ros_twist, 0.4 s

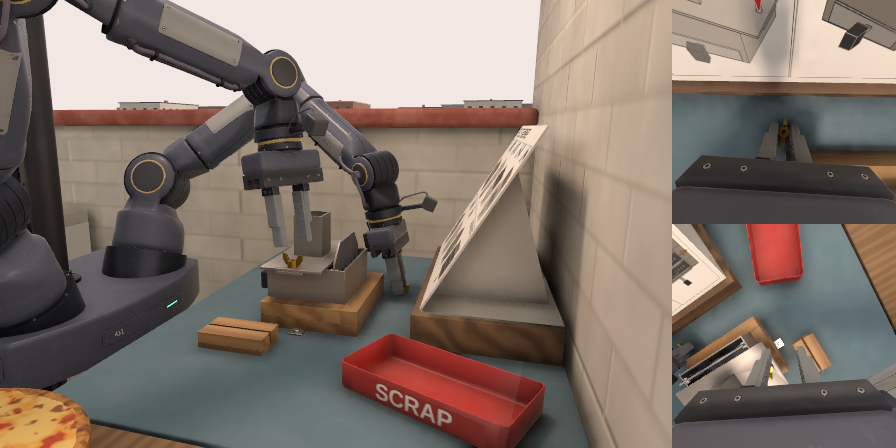R 463 -44 997, 17 -8 -98, -45 -89 0, 36. L 581 201 856, 24 -1 -97, -7 -100 0, 16. Camera 719 -690 1154, -28 94 -20, 96 29 1

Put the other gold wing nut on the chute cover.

right_twist: {linear: {x: 0.040, y: -0.093, z: 0.010}, angular: {x: -0.11, y: -0.33, z: 0.56}}
right_gripper: {position: 0.036}
left_twist: {linear: {x: 0.001, y: -0.002, z: -0.001}, angular: {x: 0.00, y: 0.00, z: 0.00}}
left_gripper: {position: 0.000}
